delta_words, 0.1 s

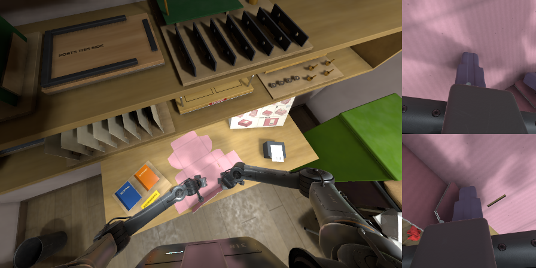R 145 942 30, 0 100 0, -5 0 100, 0. L 19 956 40, 36 90 23, 92 -39 8, 0. Base. Head -5 69. Camera 973, 0 93 36, 100 0 0

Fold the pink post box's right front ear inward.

R right 5 up 23 away 17 tipaway 0 open 1 L left 1 down 8 tipaway 0 open 1 B500500500
